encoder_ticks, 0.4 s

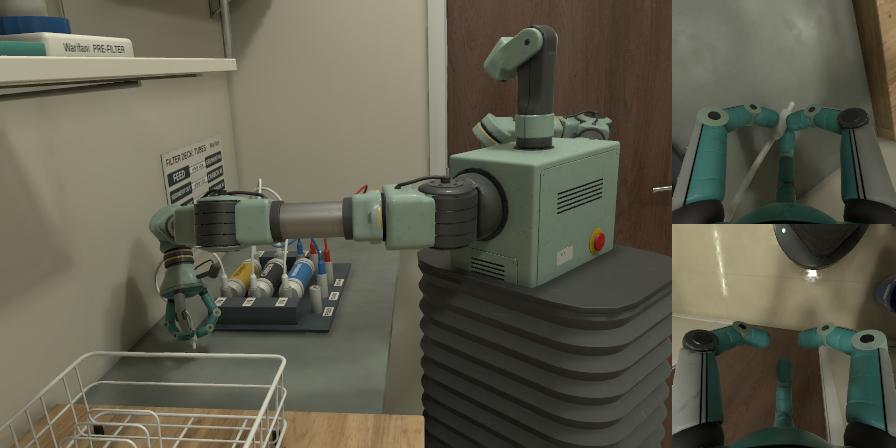R joints 102 69 -91 137 158 -127 101, 274 -310 141, -25 -5 -97, 93 25 -25, 33, tips 0 -24 133, 21 13 133, -21 12 132. L joints 92 51 -107 62 -138 137 102, 455 500 48, -49 16 -86, -67 55 49, 10, tips 0 11 130, 13 -7 132, -13 -4 131. Torso joints 369. Base. Camera -537 898 552, 76 -59 -27, -63 -77 -6
3208,2828,1018,3605,3847,599,3192,33,0,-24,133,21,13,133,-21,12,132,3093,2626,832,2758,481,3608,3208,10,0,11,130,13,-7,132,-13,-4,131,369,0,0,2048

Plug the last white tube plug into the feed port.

3209,2827,1016,3604,3846,600,3191,33,0,-25,133,21,12,132,-22,12,132,3166,2717,937,2977,570,3594,3295,0,0,10,130,-3,-2,119,5,-2,118,369,0,0,2048
